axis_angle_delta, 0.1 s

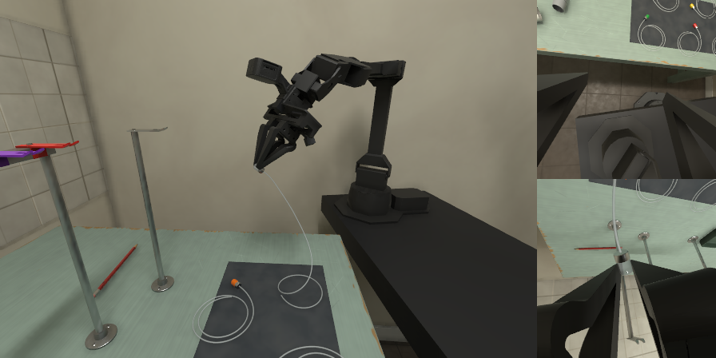R 434 -186 237, 62 19 -76, -30 95 -1, 11. L 228 498 297, 49 -23 -84, -33 -94 6, 66. Camera 454 237 347, -8 -94 -32, -100 9 -1

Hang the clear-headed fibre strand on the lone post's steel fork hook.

right position: -0.1 0.0 4.0; rotation: 0.22 -0.84 -0.50 7.8; gripper: 0.1
left position: 0.0 0.0 0.0; rotation: 0.58 0.34 -0.74 0.2
